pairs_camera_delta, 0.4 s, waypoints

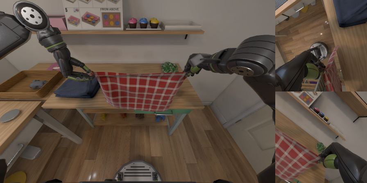R 222 -76 415, -2 46 89, -3 -89 46, 0, tips 14 48 124, 23 53 126, 3 50 127, -13 47 121, -28 49 109. L -210 -74 416, 76 31 57, 53 -80 -28, 0, tips 16 -45 123, 23 -52 126, 5 -47 126, -12 -47 122, -28 -49 109. Base. Head 0 46. Camera 1428, 0 -70 -72

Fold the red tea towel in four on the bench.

R: position x=+0 y=+36 z=-13 rotation rx=-6.4 ry=+0.7 rz=+0.0 grip=+1 thumb thumb_x=+5 thumb_y=+32 thumb_z=-18 index index_x=-5 index_y=-24 index_z=-11 middle middle_x=+2 middle_y=-13 middle_z=-8 ring ring_x=+0 ring_y=+0 ring_z=+0 little little_x=+0 little_y=+0 little_z=+0 | L: position x=-1 y=+36 z=-18 rotation rx=+0.6 ry=+0.5 rz=+0.4 thumb thumb_x=+4 thumb_y=-29 thumb_z=-16 index index_x=-4 index_y=+22 index_z=-10 middle middle_x=+0 middle_y=+10 middle_z=-6 ring ring_x=+0 ring_y=+0 ring_z=+0 little little_x=+0 little_y=+0 little_z=+0 | base forward=+0 left=+0 turn_left=+0.0 | head pan=+0.6 tilt=+0.0
